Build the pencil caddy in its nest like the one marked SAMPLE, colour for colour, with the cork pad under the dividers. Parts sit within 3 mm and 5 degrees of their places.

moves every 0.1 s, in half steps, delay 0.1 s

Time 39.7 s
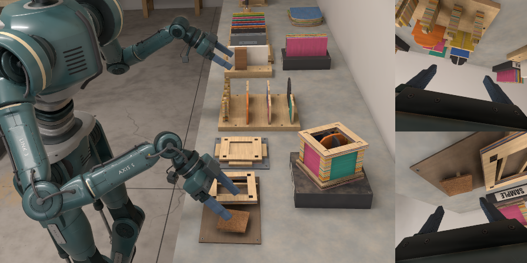C530 R510675461568571481527500596084e404651445 L519646623581558492510500600110e412650649

hold
hold
R502516499
R503532501
R503540501
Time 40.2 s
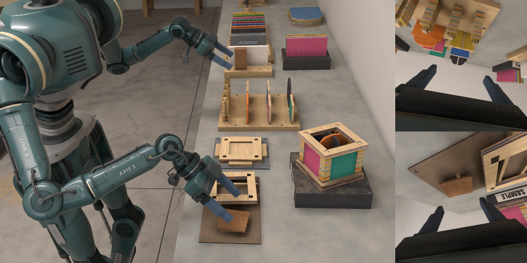C530 R510677460568571481527500596084e404652445 L519646623581558492510500600110e412650649

R504538500
R503532498
R503526498
R502514499
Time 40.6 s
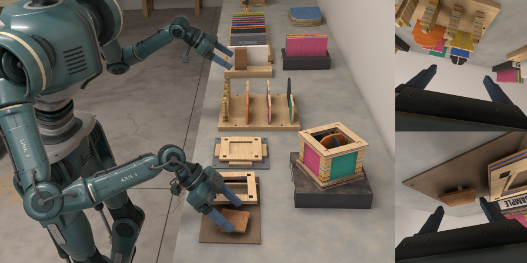C530 R511684460568571481527500596084e403653447 L519646623581558492510500600110e412650649

hold
hold
R500500500500498500496
hold
R500500500500500500496
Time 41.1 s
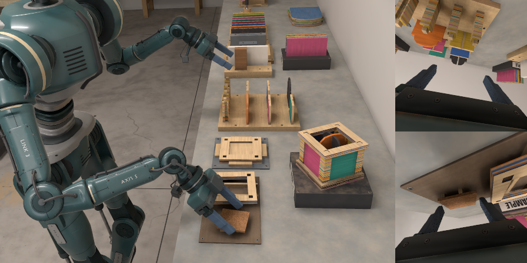C530 R511685460568571481527500596080e402654448 L519646623581558492510500600110e412650649

hold
R500500500500500500496
hold
R500500500500500500496
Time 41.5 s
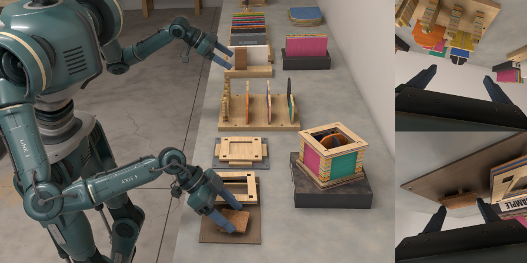C530 R511685460568571481526500596072e402654448 L519646623581558492510500600110e412650649

hold
R500496500500500500496
R501480502
R501462506
